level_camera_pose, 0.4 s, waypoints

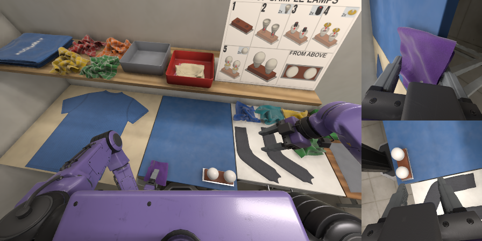R 336 450 190, -41 91 8, 20 0 98, 60. L -144 772 102, 14 58 80, -9 82 -57, 74. Base. Head 0 57. Camera 780, 0 84 54, 100 0 0
R584612298459591508520500598060 L464693276514558580491582443074 B500500500 E500500

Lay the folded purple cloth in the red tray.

L463690273514557581491582444054 E501500
